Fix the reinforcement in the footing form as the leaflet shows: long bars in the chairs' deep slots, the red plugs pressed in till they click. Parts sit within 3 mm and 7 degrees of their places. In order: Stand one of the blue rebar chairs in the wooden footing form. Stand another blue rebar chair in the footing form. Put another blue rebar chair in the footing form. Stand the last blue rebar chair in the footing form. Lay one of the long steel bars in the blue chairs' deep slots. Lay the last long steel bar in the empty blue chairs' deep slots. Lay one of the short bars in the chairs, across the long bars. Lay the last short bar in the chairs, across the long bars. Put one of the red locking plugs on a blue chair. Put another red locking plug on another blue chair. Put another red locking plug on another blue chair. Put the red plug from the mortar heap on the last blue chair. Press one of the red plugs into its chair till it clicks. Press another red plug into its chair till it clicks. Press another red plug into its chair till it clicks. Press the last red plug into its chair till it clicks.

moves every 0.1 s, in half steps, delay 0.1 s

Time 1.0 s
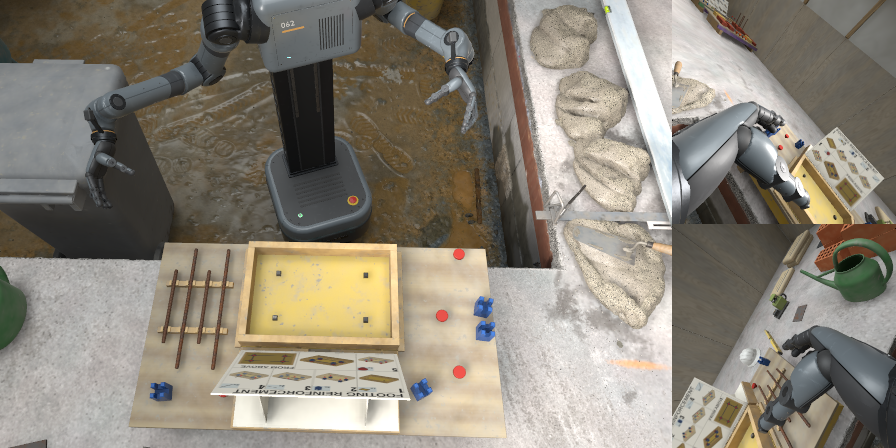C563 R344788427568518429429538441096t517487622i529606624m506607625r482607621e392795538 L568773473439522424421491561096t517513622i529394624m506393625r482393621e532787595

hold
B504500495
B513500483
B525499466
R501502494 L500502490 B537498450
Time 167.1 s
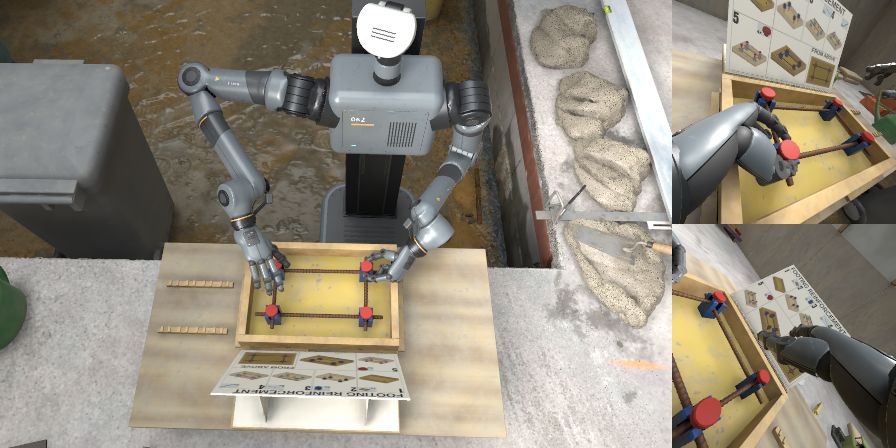C563 R444813375499593463546467418035t576580589i532634605m506630620r482604620e398765494 L515838387418553521514482597015t517475623i525432624m506455563r486457556e592829482

Rt495501501i499493507m500494505r499508494
Rt497485510i496463524m500457520r502481511
Rt489472513i493430527m500415502r506432511
Rt477460508i492418514m500408467r508406479
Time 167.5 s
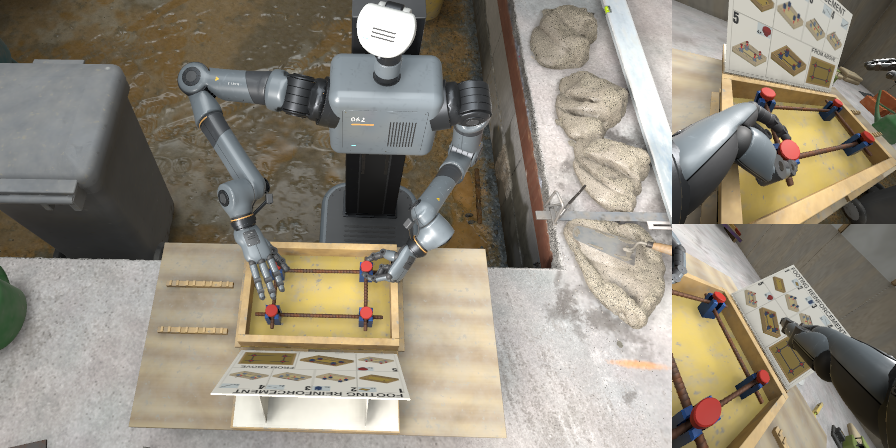C563 R444813375499593463546467418018t561598579i532629610m506636616r479635606e398765494 L515838387418553521514482597015t517475623i525432624m506455563r486457556e592829482

Rt468457498i494442501m500439455r506424455
Rt473468494m500479466r502466453
Rt485483495
Rt491494495i500502501m500498493r500500492
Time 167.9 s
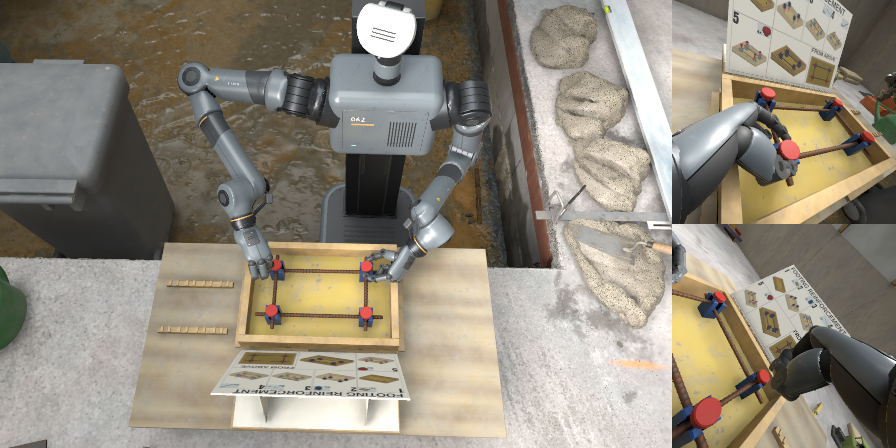C563 R443813375499593463546467418000t535552587i523544622m506545582r487540575e398765494 L515838387418553521514482597015t517475623i525432624m506455563r486457556e592829482

R500500497t492496496i501510504m500499495r500500497 Lt503486497i499515496
R499506488502500499500t493496497i501511504m500500496 Lt501495499i500505499
R500516476505498497500t493495496i501512504 L500500500t500501500i500499500
R500528456509496491500i501513505 Lt500501500i500499500
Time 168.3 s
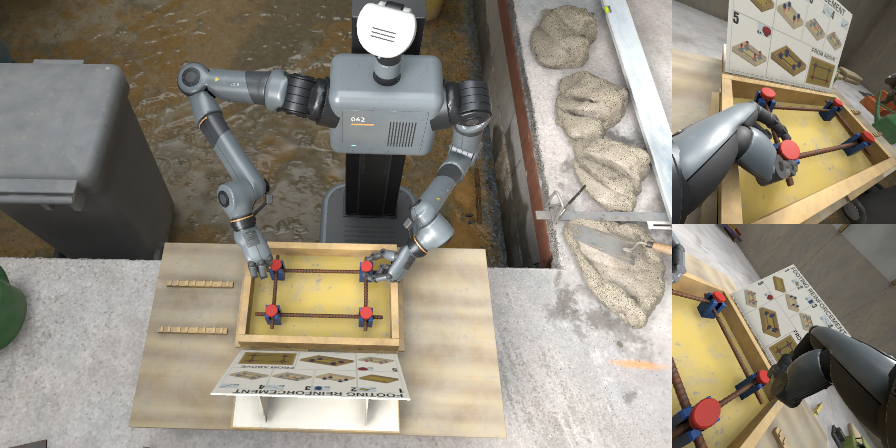C563 R443813374499593463546468417000t535548586i523537619m506544576r487540567e398764493 L515838387418553521514482597015t517475623i526431625m506455563r486457556e592829482

R500536441514496488500t494495496 Lt500502500i500499500
R495536437514498488500t494495496i501515506 Lt500502500i500498500
R492534440512500489500t495494496e495506427 Lt500507500i500494500m500500502r500501502
R495528452509498491500t495494496i501516506e499532447 Lt500511500i501491500m500501506r500501505
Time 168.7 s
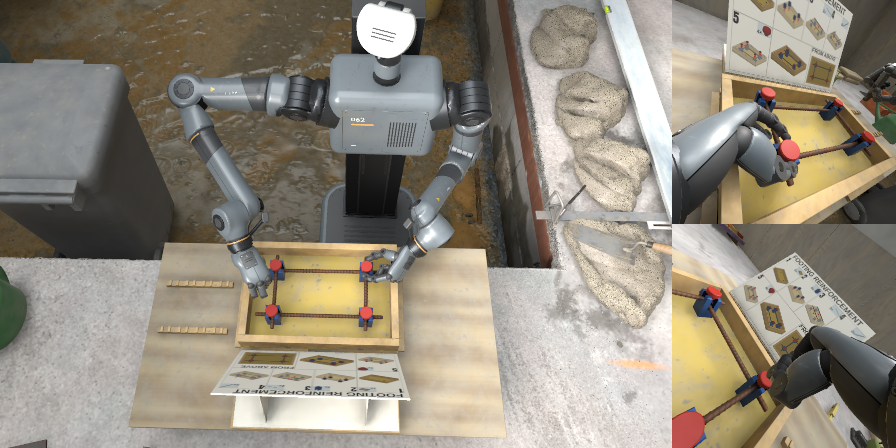C563 R444820363507596472546472416000t535547586i523536619m506544575r487540567e395757476 L515838387418553521514482597019t517477623i526429625m506455563r486457556e592829482

R502522464507498493500t495493496e501532460 Lt500509500m500500506
R502512479505498497500t496493496i501517507e501518477 L500490500m500500506r500501505
R501508492t496493496i501518507 L500478500m500500506r500501505
L500458500r500501505
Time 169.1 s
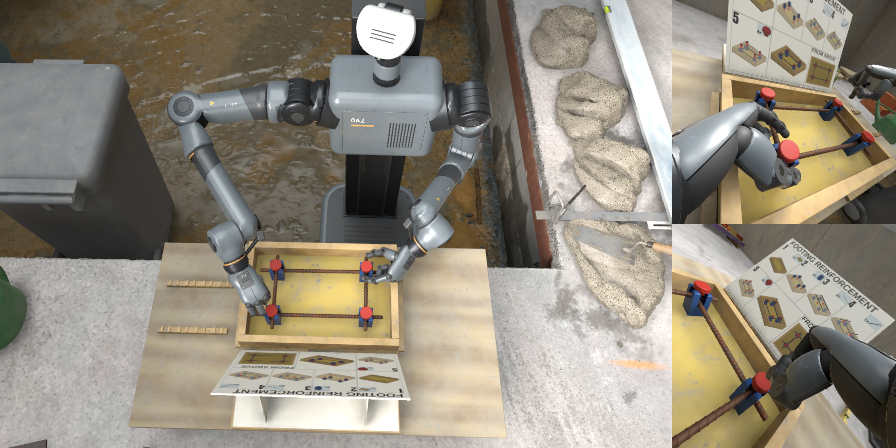C563 R443825355512597477546474415000t536545585i522535618m506544575r487540567e395763467 L514837387418553521514482597032t516487623i527420625m506455569r487458561e592830482

L501436502m500501504r500501504
Rt494494496 L510424490494500495500m500500502
L526420472488502486500
Rt495494496 L541438454483502480500
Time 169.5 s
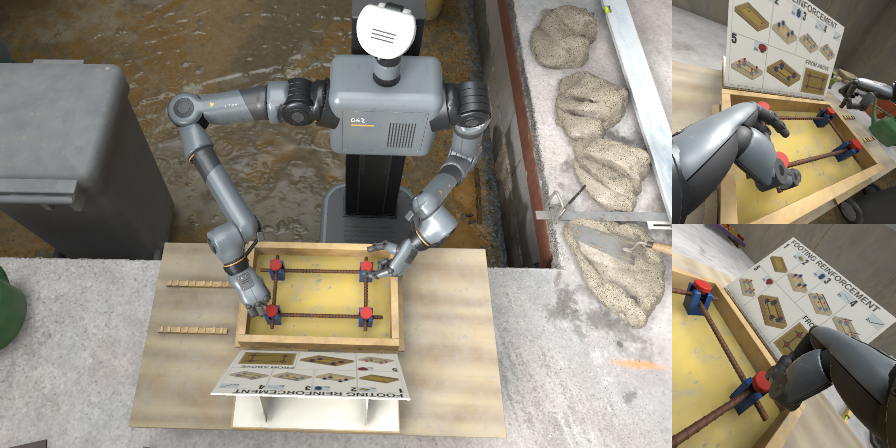C563 R443826355512597477546474415000t536544585i522535618m506544575r487540567e396764467 L515825386419555520513483598033t516488623i527420625m506456575r487460566e592831477

Rt496495496 L550468443480502475500
Rt494495496 L555492439479502471500
Rt494495495 L557496438476502470500
L558496437476500470500
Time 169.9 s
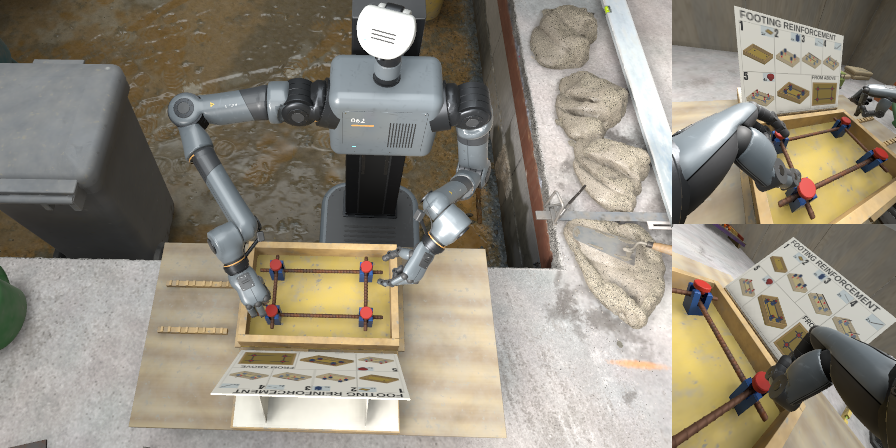C563 R443826355512597477546474415000t536544585i522535618m506544575r487540567e396764467 L526817375430571513513495599033t516488623i527420625m506456575r487460567e597830462

Rt495495496 L555498436476500470500
Rt496495496 L555498436476502470500
Rt494495496 L557498438476502470500
L557498438476500470500
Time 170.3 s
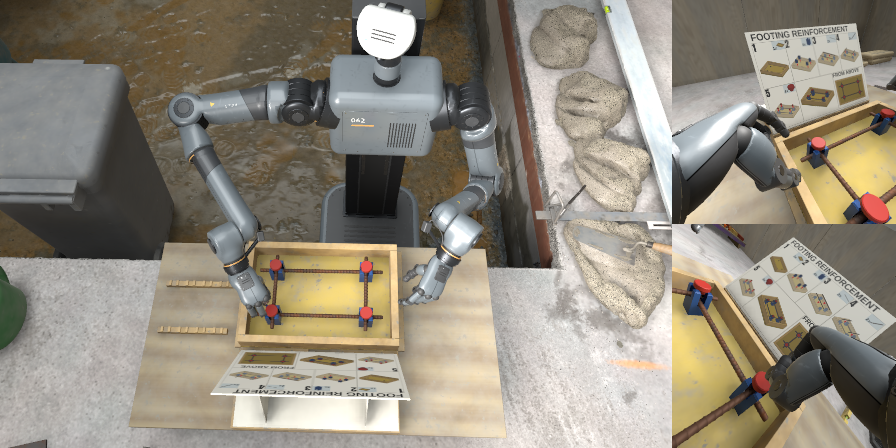C563 R443826355512597477546474415000t536544585i522535618m506544575r487540567e396764467 L539817360448586500515509599033t516488623i527420625m506456575r487460567e605826452

Rt495495496 L555500439476500470500
L555500439476502470500
L557500438475502471500
Rt494495495 L555500436475500471500
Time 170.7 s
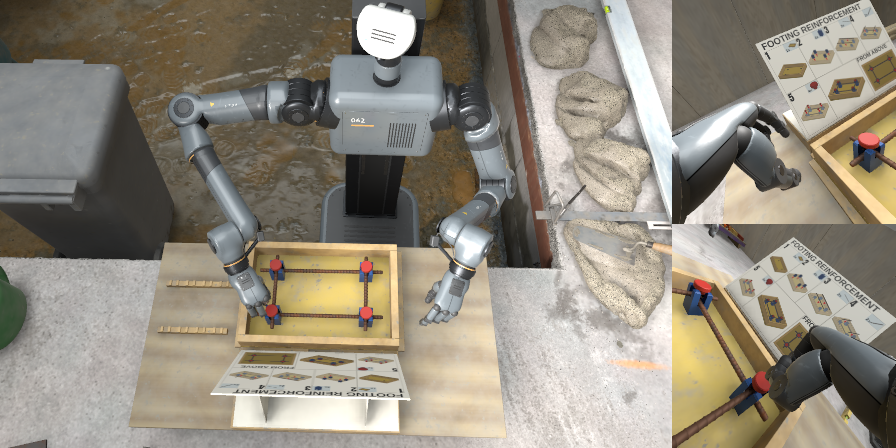C563 R443826355512597477546474415000t536544585i522535618m506544575r487540567e396764467 L552817346469594485519522596033t516488623i527420625m506456575r487460567e611821445

L555500439476500470500
Rt495495496 L551500444478500472500
L544504452481500477500
Rt494495495 L532506463486502483500
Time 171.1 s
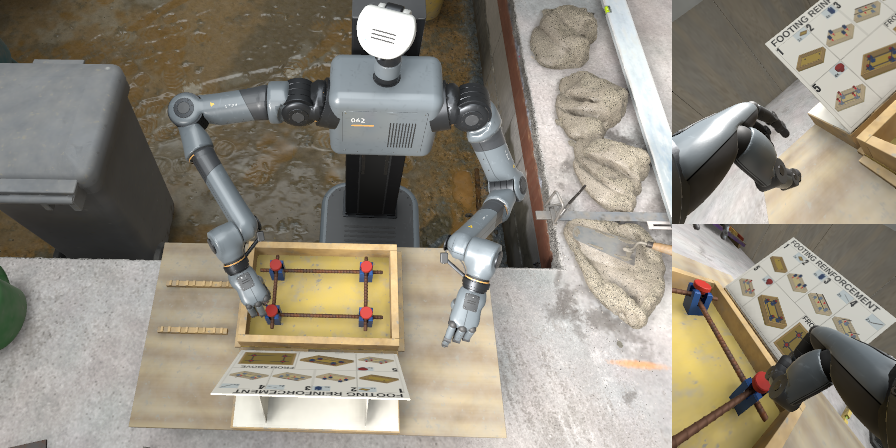C563 R443826355512597477546474415000t536544585i522535618m506544575r487540567e396764467 L565817332489594468526533591033t516488623i527420625m506456575r487460567e616817441

Rt494495496 L522508475489502488500
L514508488
Rt495495496 L505504497
L500500500499498498500
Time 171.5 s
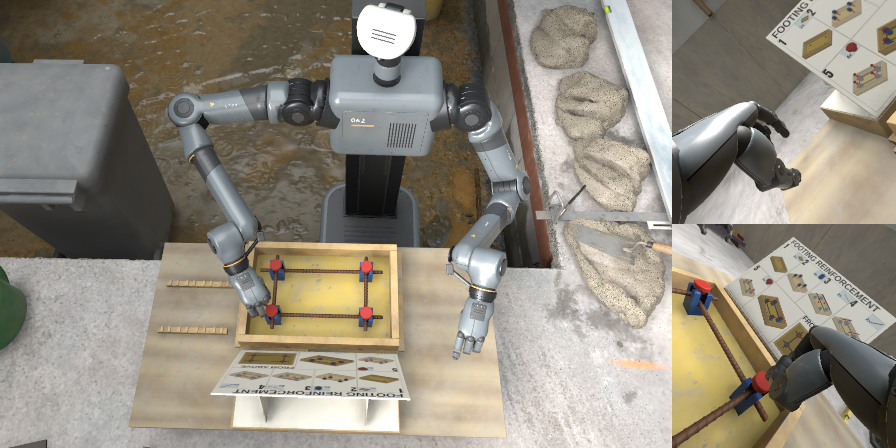C563 R443826355512597477546474415000t536544585i522535618m506544575r487540567e396764467 L570818326498592461531538587033t516488623i527420625m506456575r487460567e617816440

Rt494495495
L498500501500500500500
Rt495495495
Rt496495496
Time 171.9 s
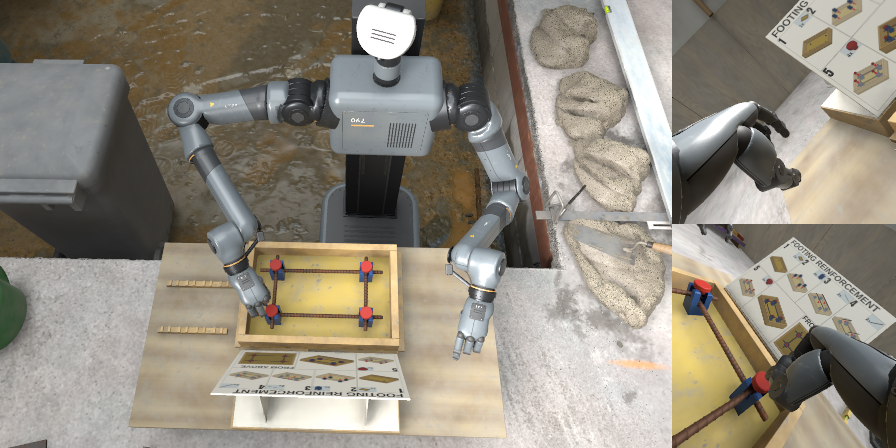C563 R443826355512597477546474415000t536544584i522535618m506544575r487540567e396764467 L570818326498592461530538587033t516488623i527420625m506456575r487460567e617816440

Rt494495495
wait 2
Rt495495496
hold
Rt494496496
Rt494495495
Rt495495496
R501506502t495495495
R501518504t494495496
R501524504t494495495
R500524503t495495496 L500500500
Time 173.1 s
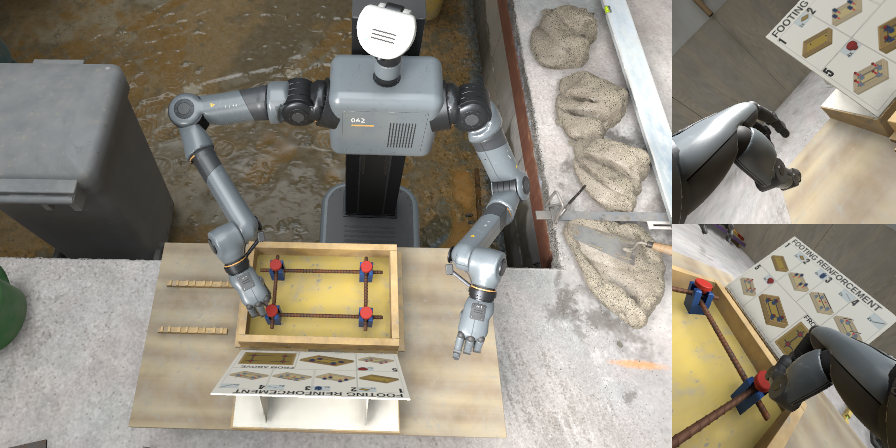C563 R443827355512597477546474415000t536544584i522535618m506544575r487540567e396765467 L570818326498592461530538587033t516488623i527420625m506456575r487460567e617816440

R500524503t495495495
R501522502
R501520502t494495495
R501524502i502520508
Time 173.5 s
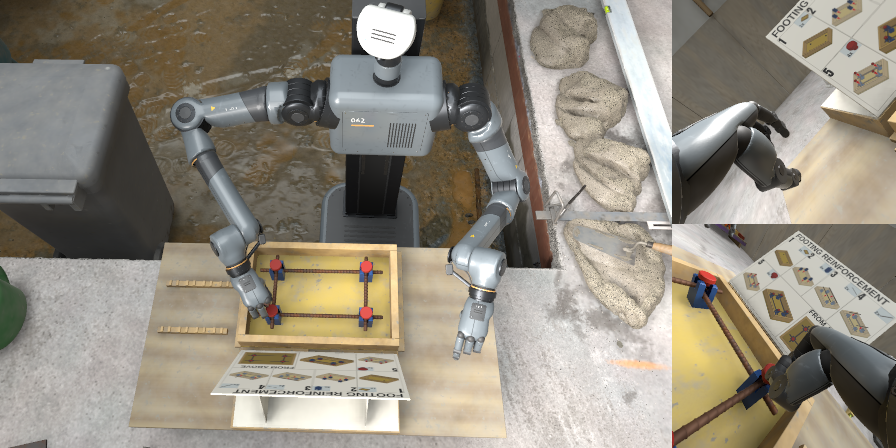C563 R443832356512597477546474415000t536544584i522534618m506544575r487540567e396768468 L570818326498592461530538587033t516488623i527420625m506456575r487460567e617816440

R500528500t495495496i502521508
R500536500i502523509
R500538500t494495495i502524509 L501504494
R498540501t494496496i502526510
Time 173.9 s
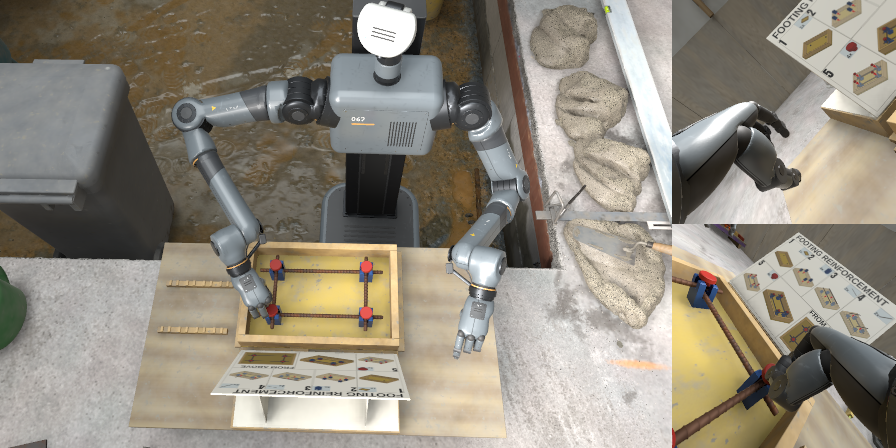C563 R444832356512596476546473415000t536544584i522533617m506544575r487540567e396770468 L570818327498592460530538587033t516488623i527420625m506456575r487460567e617816440

Ri502529511
Rt495495495i503531511
R497532502i503533512 L497502495
R495522506t494495495i503536512
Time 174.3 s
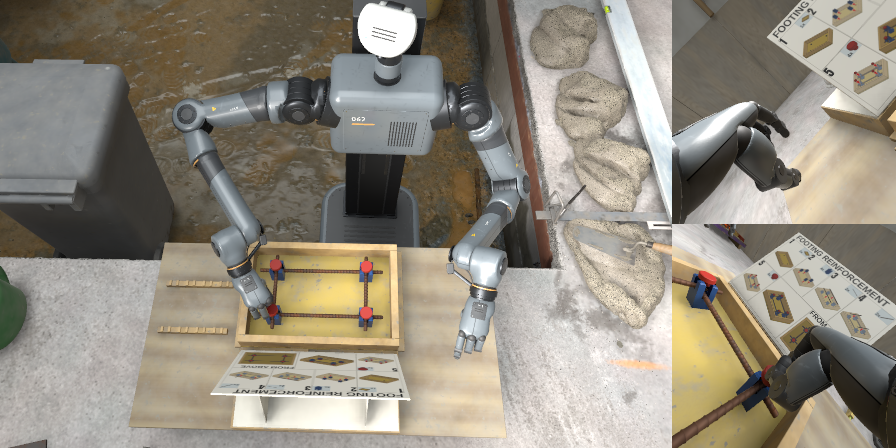C563 R444832355513596476546473416000t536544585i522531616m506544575r487540567e396770467 L571818327498592461530538587033t516488623i527420625m506456575r487460567e617816440

R497506502t496497497
R499484496i503531508
R503470490t498499498i502519503
R503462498t498500498i500504500
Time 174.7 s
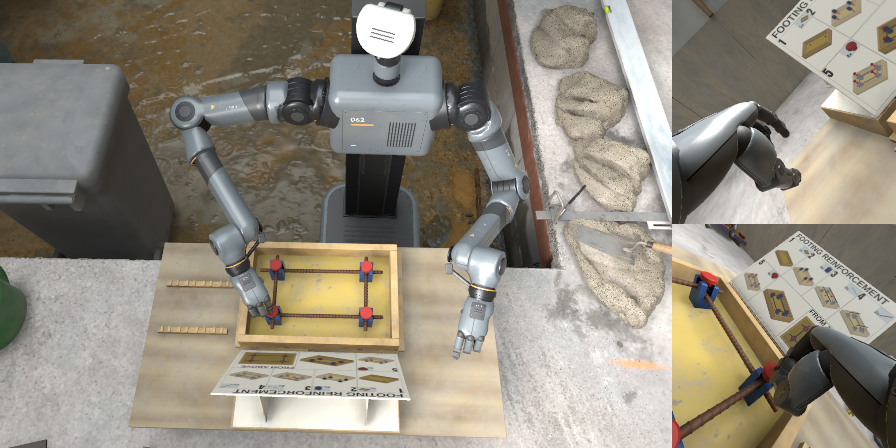C563 R443831356512597478546475415000t530541581i525560627m506544575r487540567e396767468 L570818326498592461530538587033t516488623i527420625m506456575r487460567e617816440

R501474504t498501498i499492499
Rt498501498i499489498
Rt497502498i499492498
R499502498i499494498 L499502498
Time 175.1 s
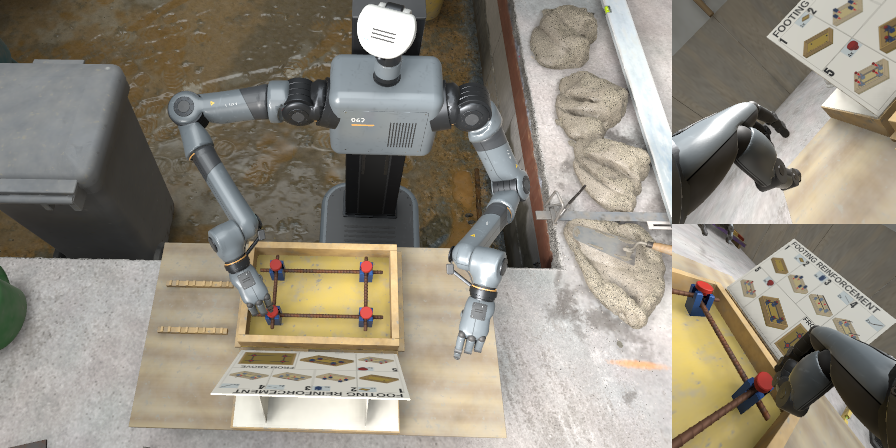C563 R444825356512597477546474415000t528541581i524557627m506544575r487540567e395763468 L571818326498592461530538587033t516488623i527420625m506456575r487460567e617816440

Rt498502499i499494498
R499498508500498500500
R499498520500494500500t499501499i500496499
R501498536500490500500
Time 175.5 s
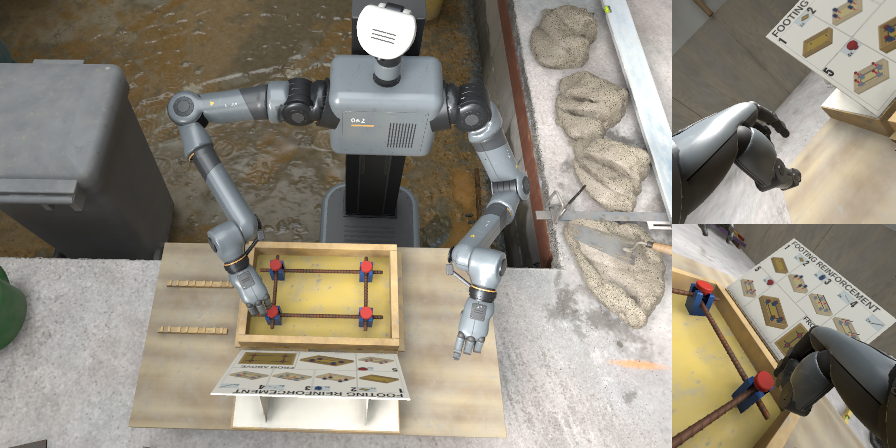C563 R444826356512597477546474415000t525543581i524549624m506544575r487540567e395762468 L571818326498592461530538587033t516488623i527420625m506456575r487460567e617816440

R500496552500484500500t499501500
R500496556500484500500e511408509
R501496546500486500500e514426502
R500500534500488500500e514444495
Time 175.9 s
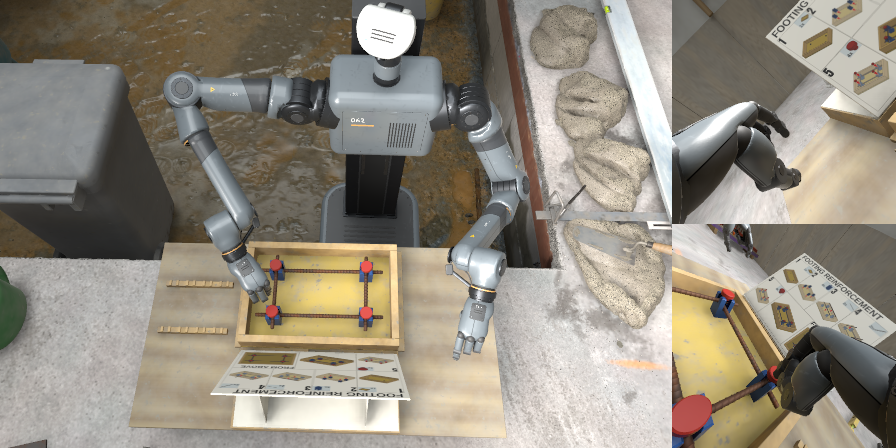C563 R443825366514597478555474420000t524544581i524548624m506544575r487540567e397745470 L570818326498592461530538587033t516488623i527420625m506456575r487460567e617816440

R501500529500490500500
R504500529502490499500
R503498532503490500500
R502496530500490500500
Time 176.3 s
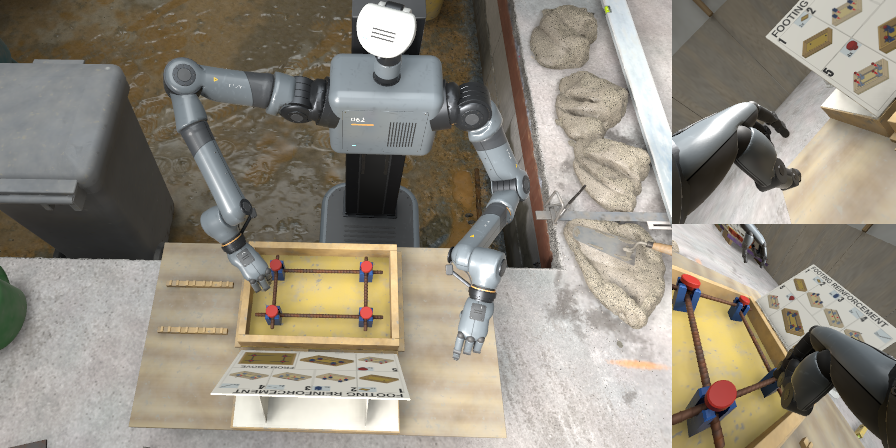C563 R444825373516597480561474425000t524544581i524548624m506544575r487540567e400734469 L570818326498592461530538587033t516488623i527420625m506456575r487460567e617815441

R500496532500490500500
R501498533502490499500
R501500533502490499500
R503500535502490499500
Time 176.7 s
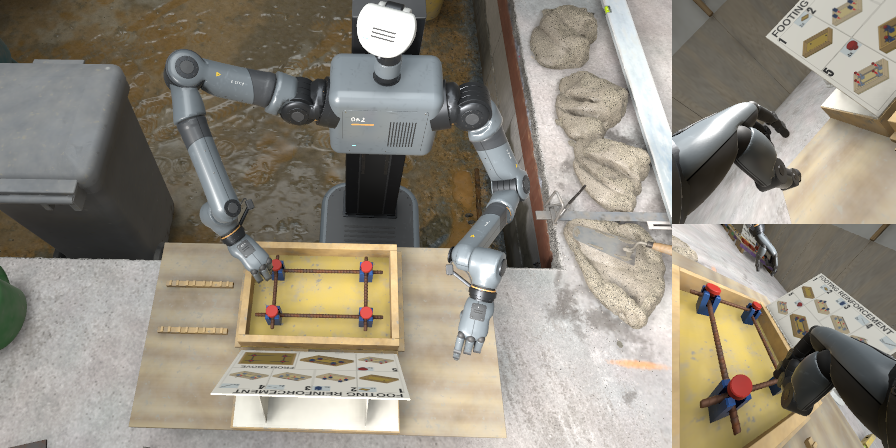C563 R444825380517597481566474429000t524544581i524548624m506544575r487540567e402729470 L570818326498592461530538587033t516488623i527420625m506456575r487460567e617815441

R501500533500490500500
R502504530500490500500
R502506523502492499500
R499506513
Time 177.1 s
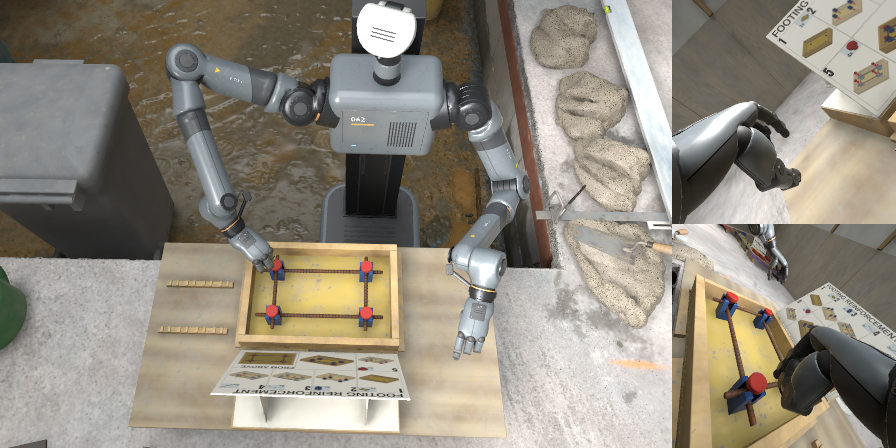C563 R445825387519596482571474435000t524544581i524548624m506544575r487540567e402729475 L570818326498592461530538587033t516488623i527420625m506456575r487460567e617815441

R500504503
hold
hold
hold
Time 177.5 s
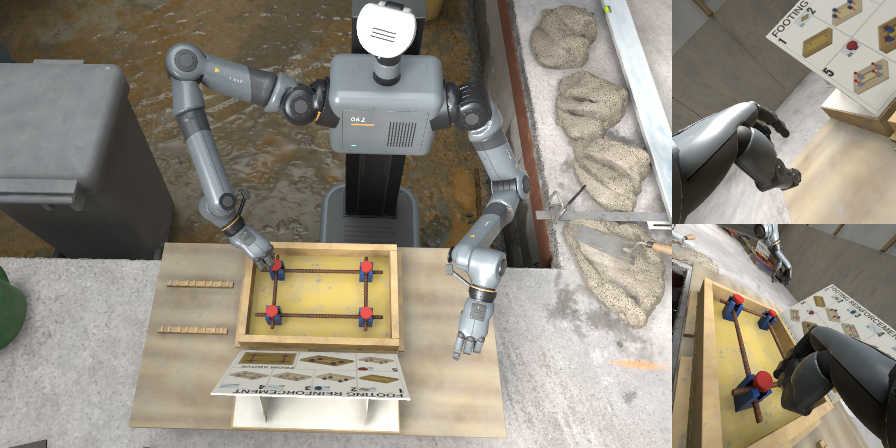C563 R445826389520597483572474436000t524544581i524548624m506544575r487540567e402729476 L570818326498592461530538587033t516488623i527420625m506456575r487460567e617815441

R500512500
R503522500
R504526499
R502524499
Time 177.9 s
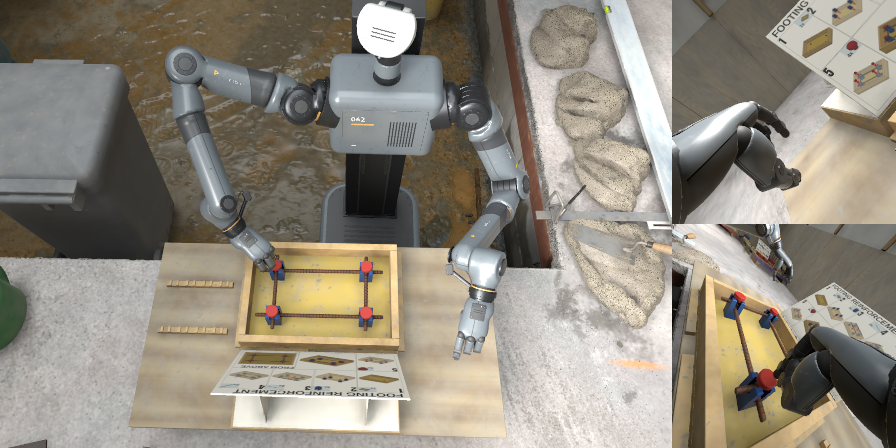C563 R445829389520597483572474436000t524544581i524548624m506544575r487540567e401731475 L570818326498592461530538587033t516488623i527420625m506456575r487460567e617815441

R500522500
R500520500
R500522500
R500530500
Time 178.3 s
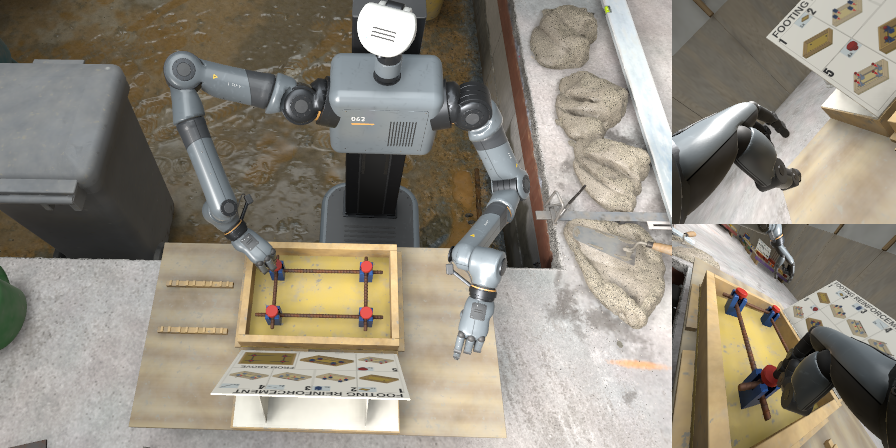C563 R445832388520596482572473436000t524544581i523547624m506544575r487540567e400733473 L571818326498592461530538587033t516488623i527420625m506456575r487460567e617815441

R498534501501500502500
R497540502
R498542501
R497504495502500499500
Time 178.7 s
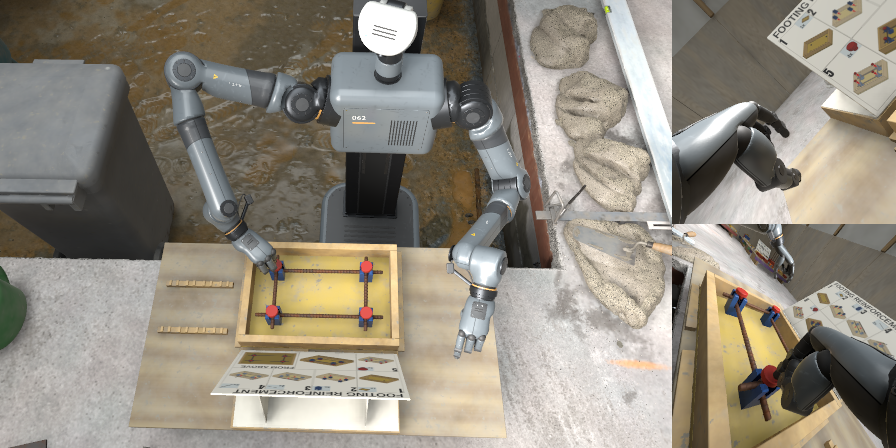C563 R446832388520596482572473436000t524544581i523547624m506544575r487540567e400734472 L571818327498592460530538587033t516488623i527420625m506456575r487460567e617815441

L495504493
R500506493
hold
hold
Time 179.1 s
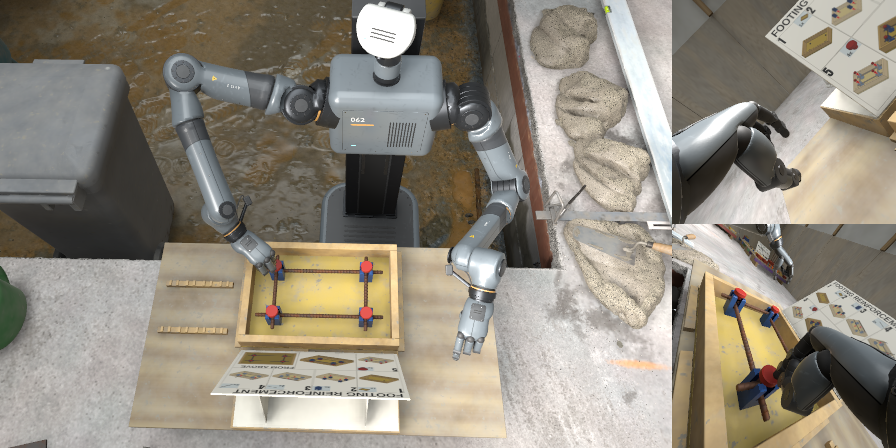C563 R445832387521596483572473436000t524544581i523547624m506544575r487540567e400734472 L570818326498592461530538587033t516488623i527420625m506456575r487460567e617815441

hold
R499504498
R497502500
R498500501
R500494500
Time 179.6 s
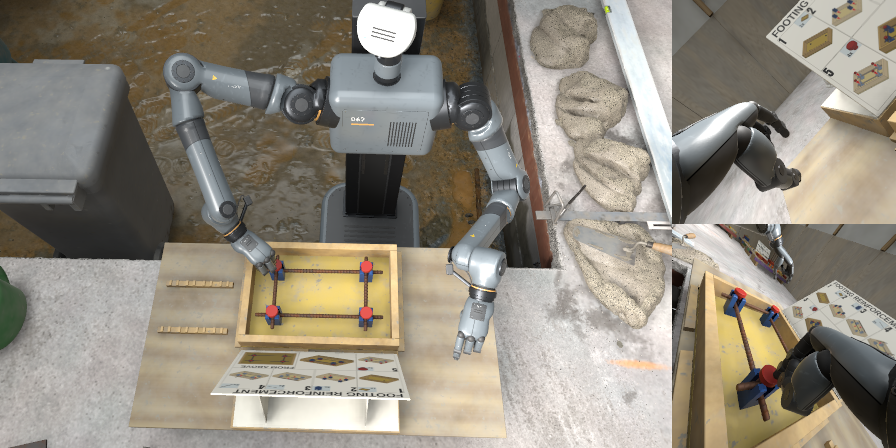C563 R445832387521596483572473436000t524544581i523547624m506544575r487540567e400734472 L570818326498592461530538587033t516488623i527420625m506456575r487460567e617815441

R498484501500500503500
R500474503499500506500
R501472504
R501476504
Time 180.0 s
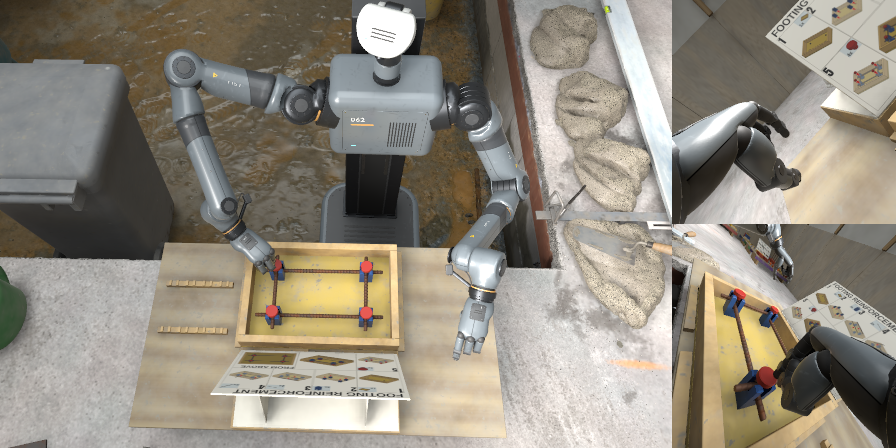C563 R445829388519597483572474436000t524544581i524548624m506544575r487540567e400732474 L570818326498592461530538587033t516488623i527420625m506456575r487460567e617815441

R500488503
hold
hold
R511500492
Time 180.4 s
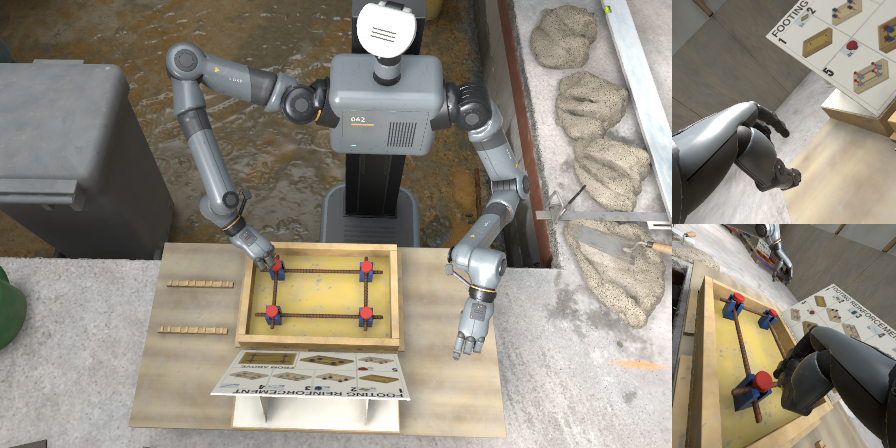C563 R445826388518597482572475436000t524544581i524548624m506544575r487540567e401730476 L570818326498592461530538587033t516488623i527420625m506456575r487460567e617815441

R526500484
R548500474
R562500466
R562498466
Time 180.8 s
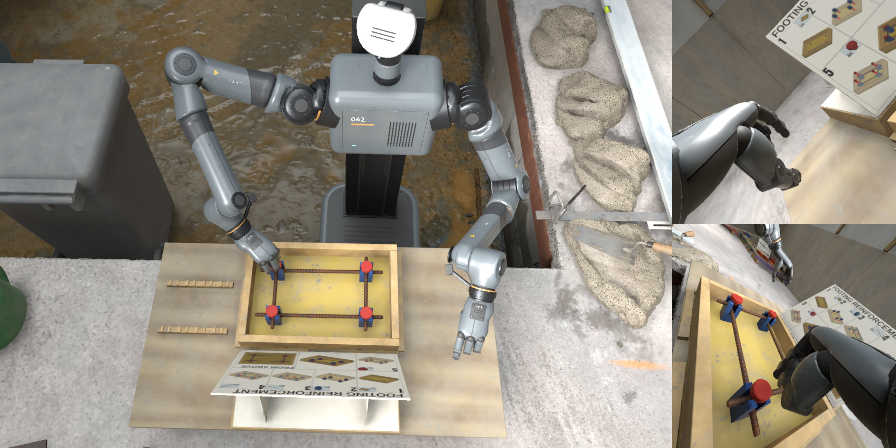C563 R450826385518597483572475436000t524544581i524548624m506544575r487540567e400732473 L570818326498592461530538587033t516488623i527420625m506456575r487460567e617815441

R552498470
R549498473
R549498473
R555498471499500498500
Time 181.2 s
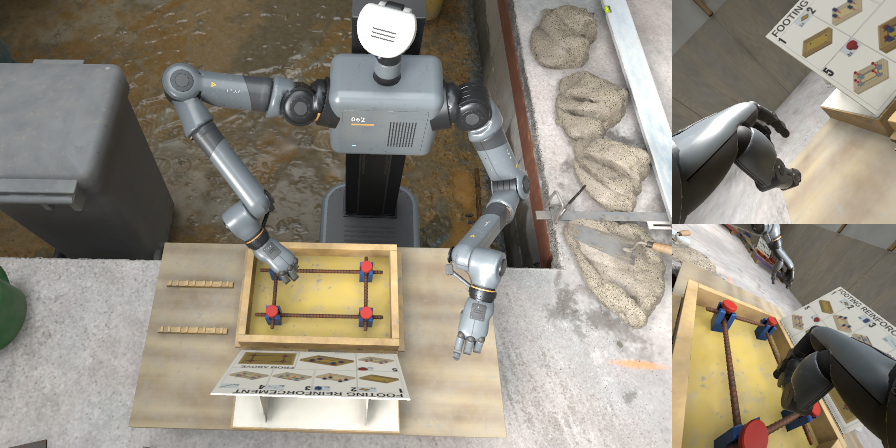C563 R462826378518597483573475436000t524544581i524548624m506544575r487540567e398739467 L570818326498592461530538587033t516488623i527420625m506456575r487460567e617815441

R565498467
R573498461
R581498452
R590498447
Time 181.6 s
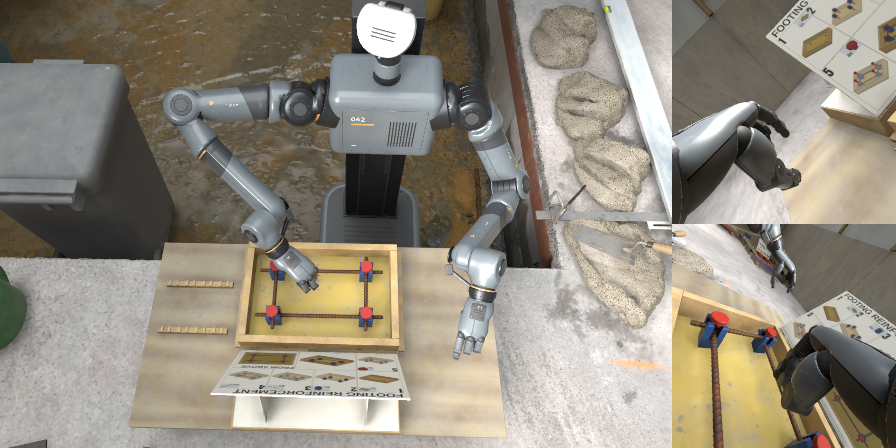C563 R476825371519597483572475436000t524544581i524548624m506544575r487540567e397752459 L570818326498592461530538587033t516488623i527420625m506456575r487460567e617815441

R596498445
R598496445
R590498451
R574500460
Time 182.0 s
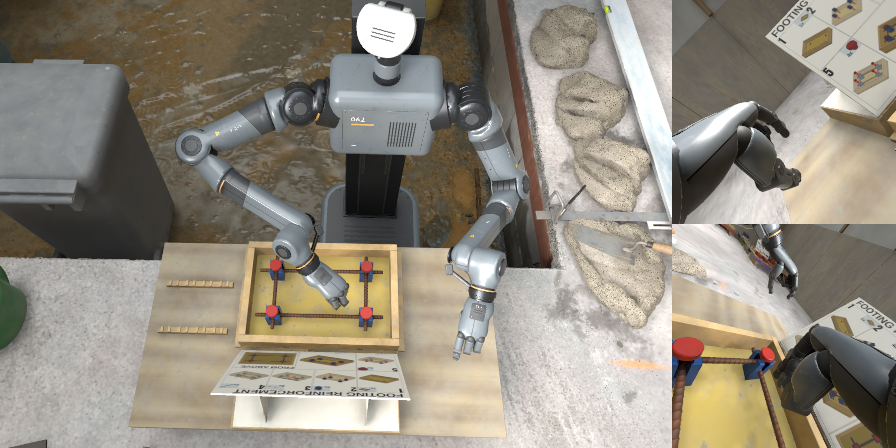C563 R496825360519597483572474436000t524544581i524548624m506544575r487540567e403773442 L570818326498592461530538587033t516488623i527420625m506456575r487460567e617815441

R551502471
R532506483
R514506492
R504504499
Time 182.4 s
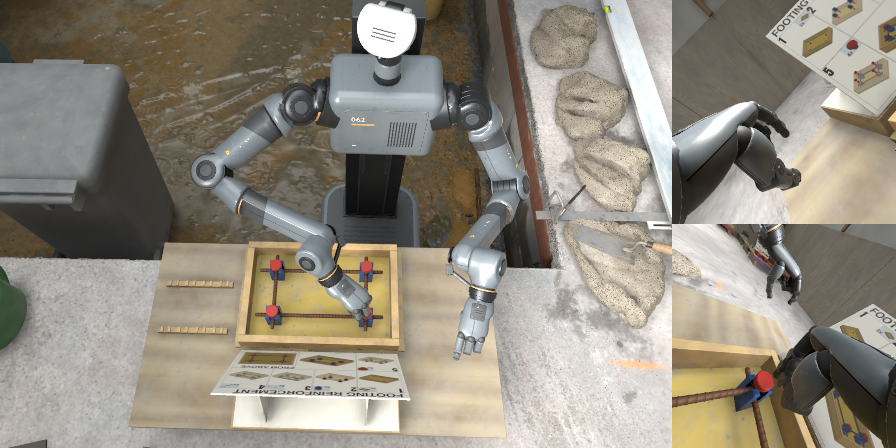C563 R509825353519597483572474436000t524544581i524548624m506544575r487540567e411781431 L571818326498592461530538587033t516488623i527420625m506456575r487460567e617815441

R500502500
hold
hold
R497510500
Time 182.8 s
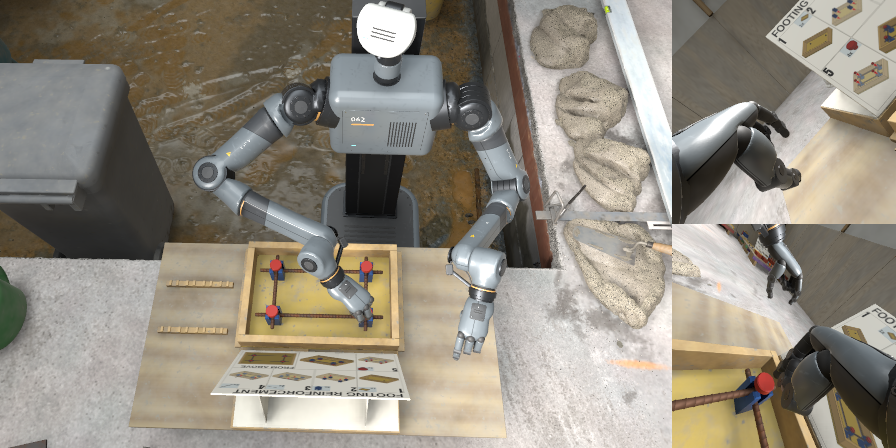C563 R509826352519597482572474436000t524544581i524548624m506544575r487540567e411782431 L570818326498592461530538587033t516488623i527420625m506456575r487460567e617815441

R494520502
R494524502
R496524501
R498522501
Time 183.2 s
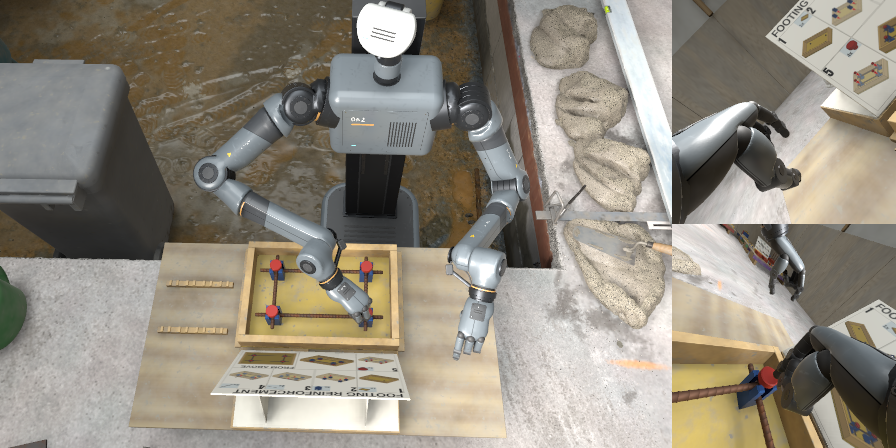C563 R508830353519597482572474436000t524544581i524548624m506544575r487540567e411783432 L570818326498592461530538587033t516488623i527420625m506456575r487460567e617815441

R500518500
R498522501
R498530501
R498538501
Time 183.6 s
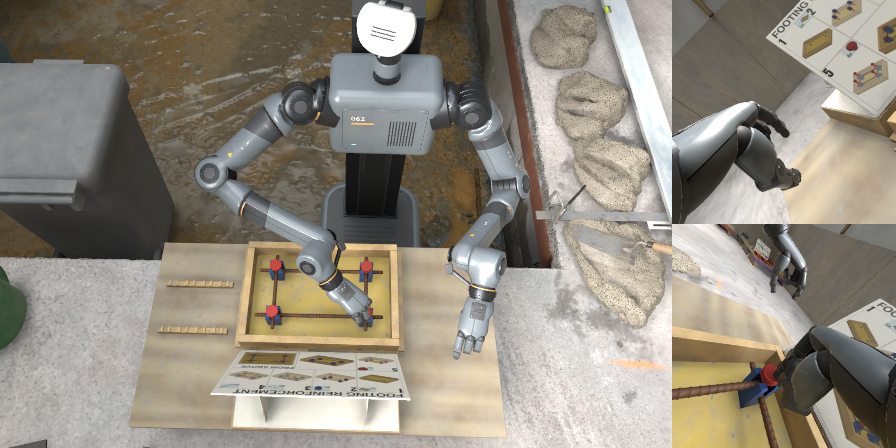C563 R508831352520596481572472436000t524544581i523547624m506544575r487540567e412785433 L570818327498592461530538587033t516488623i527420625m506456575r487460567e617815441

R498542501
R496544501
hold
hold
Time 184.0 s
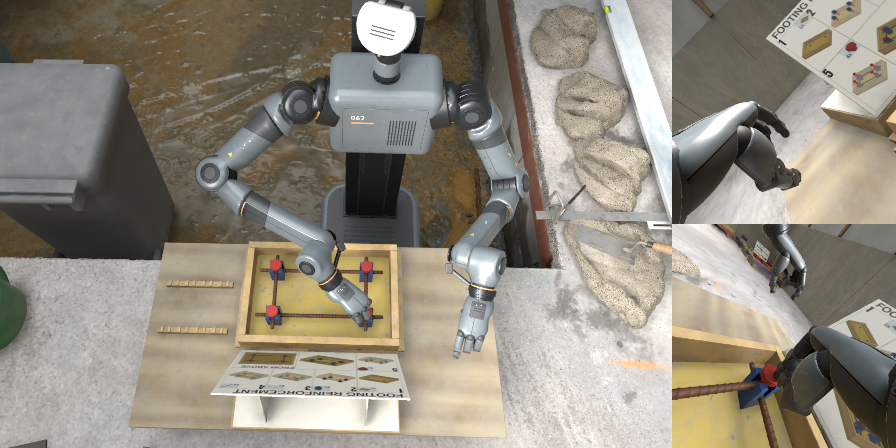C563 R508832352521596480572471437000t524544581i523546623m506544575r487540567e412786433 L570818327498592460530538587033t516488623i527420625m506456575r487460567e617815441

R498542501
R498532501
R497520502i500502501
R498498501
R500478500
